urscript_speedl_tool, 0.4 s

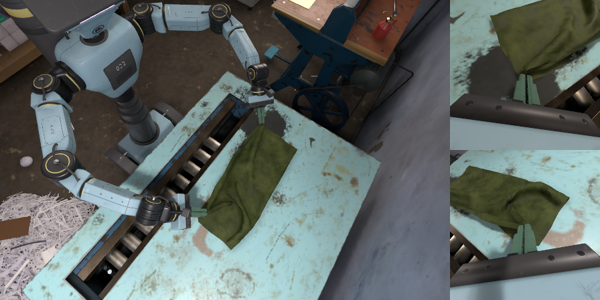R -37 883 140, 75 66 8, 11 0 -99, 2. L 208 921 552, 17 73 -67, -97 0 -24, 2. Camera 1803, 4 91 40, 100 -5 0

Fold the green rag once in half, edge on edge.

speedl(in_tool([-0.007, 0.062, 0.016, 0.12, 0.16, -0.12]), a=5) # right
rq_move(247) # right
speedl(in_tool([0.004, -0.008, 0.004, -0.05, 0.00, 0.05]), a=5) # left
rq_move(247) # left
